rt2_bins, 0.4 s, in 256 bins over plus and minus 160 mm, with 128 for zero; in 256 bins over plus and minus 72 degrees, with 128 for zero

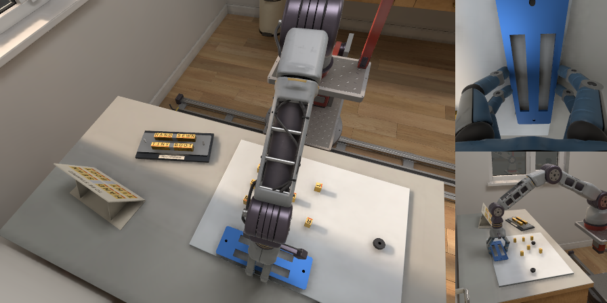R 999 67 23, 0 -1 -100, 100 1 0, 75, tips 18 -42 147, 18 50 147, -18 49 147, -18 -41 146. Camera 1184 109 758, -50 -29 -82, -39 92 -8

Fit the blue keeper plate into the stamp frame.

0 128 127 161 128 128 127 134 128 128 128 128 129 128 128 128 128 128 129 128
